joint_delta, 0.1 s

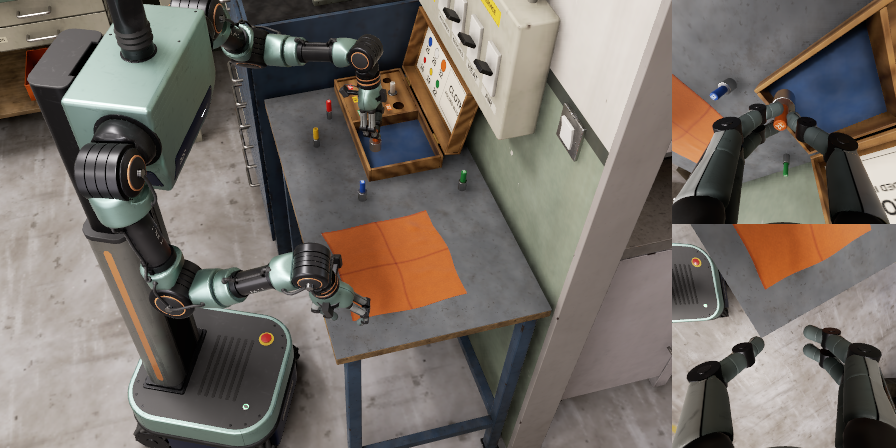R joints 7 2 114 15 -106 4, 479 -197 945, 23 21 -95, 97 0 24, 43, tips 0 -31 145, 12 29 146, -12 29 146. L joints 1 43 108 47 -96 -89, 443 390 934, 12 -8 -99, 22 97 -6, 3, tips 0 10 145, 12 -9 147, -12 -10 146. Torso joints 799. Base. Camera 667 -1049 2267, -15 63 -76, 98 20 -3

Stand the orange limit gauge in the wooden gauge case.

R499500501500500500501t500500500i500500500m500500500 L558531382527527434497t500490495i500509496m500508497 B500500500
